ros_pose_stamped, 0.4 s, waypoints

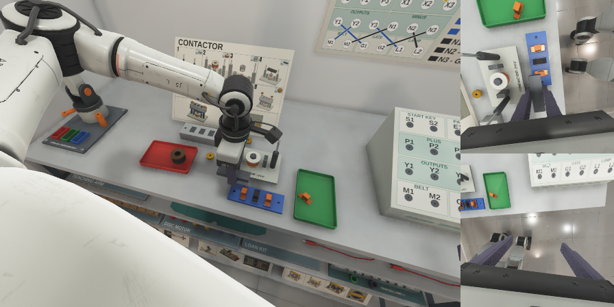R 350 -267 254, 0 0 -100, 0 -100 0, 128. L 421 187 62, 0 1 -100, -98 -22 0, 28. Base. Head 29 49. Camera 138 38 530, 57 32 -76, 49 -87 0
right_pose: {position: {x: 0.3499, y: -0.2667, z: 0.2540}, orientation: {x: 1.000, y: 0.000, z: 0.000, w: 0.001}}
right_gripper: {position: 0.1280}
left_pose: {position: {x: 0.4215, y: 0.1867, z: 0.0624}, orientation: {x: -0.781, y: 0.624, z: 0.002, w: 0.002}}
left_gripper: {position: 0.0275}
base: {forward: 0.0000, left: 0.0000, turn_left: 0.000}
head: {pan: 0.513, tilt: 0.859}

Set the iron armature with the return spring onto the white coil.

right_pose: {position: {x: 0.3494, y: -0.2675, z: 0.2544}, orientation: {x: 1.000, y: 0.000, z: 0.000, w: 0.000}}
left_pose: {position: {x: 0.5008, y: 0.1683, z: 0.0874}, orientation: {x: -0.785, y: 0.620, z: -0.004, w: 0.001}}
left_gripper: {position: 0.0000}
base: {forward: 0.0000, left: -0.0001, turn_left: 0.000}
head: {pan: 0.512, tilt: 0.859}
